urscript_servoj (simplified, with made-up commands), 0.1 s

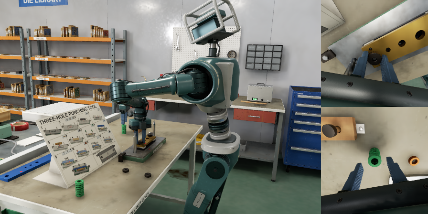R joints 76 21 -90 42 -96 76 9, 623 -226 82, 3 1 -100, -23 97 0, 52. L joints 82 25 -108 108 -104 72 45, 374 64 74, -1 0 -100, -66 -75 0, 28. Torso joints 471. Base. Camera -210 1334 561, 34 -92 -21, -94 -35 2
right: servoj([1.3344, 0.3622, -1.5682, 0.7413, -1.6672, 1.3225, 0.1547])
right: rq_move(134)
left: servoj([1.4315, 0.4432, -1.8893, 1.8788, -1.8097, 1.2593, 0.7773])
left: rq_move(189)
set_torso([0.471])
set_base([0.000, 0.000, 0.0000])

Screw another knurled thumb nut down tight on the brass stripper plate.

left: servoj([1.4633, 0.4375, -1.9264, 1.8822, -1.7924, 1.2228, 0.2436])
left: rq_move(255)
